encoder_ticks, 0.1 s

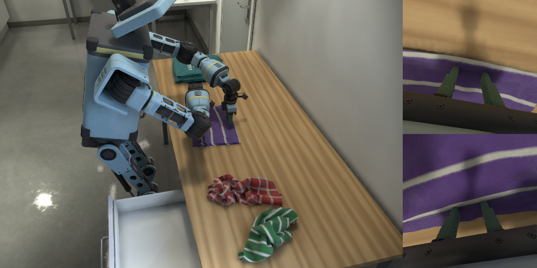R joints 69 11 -88 97 54 -89 89, 348 20 801, 0 0 -100, -6 -100 0, 41. L joints 85 3 -96 56 -104 74 -127, 528 11 805, 0 0 -100, -6 -100 0, 43. Torso joints 486. Base. Camera 98 -1362 1893, 15 75 -64, 98 -20 0
2828,2170,1050,3147,2658,1032,3059,41,3009,2079,961,2686,864,2885,604,43,486,0,0,2048

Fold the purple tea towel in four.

2826,2170,1049,3146,2655,1035,3058,41,3007,2079,960,2684,863,2881,602,43,486,0,0,2048
